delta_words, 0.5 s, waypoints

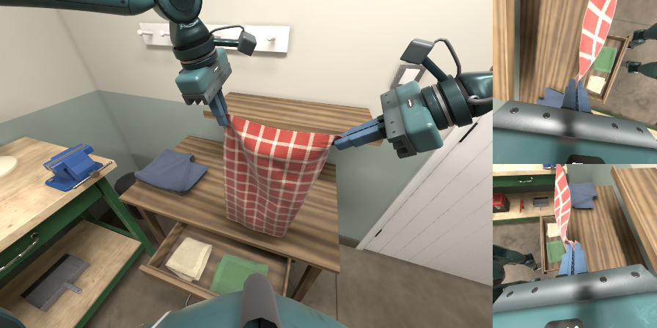R 183 190 292, -62 68 38, 32 -22 92, 2. L -51 182 371, 22 96 18, -32 25 -92, 2. Base. Head 3 40. Camera 1439, 0 64 77, 100 0 0

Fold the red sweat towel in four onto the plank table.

R right 5 down 49 away 4 tipnear 6 tipleft 3 close 2 L left 1 down 48 away 7 tipnear 6 tipleft 4 close 2 B500500500
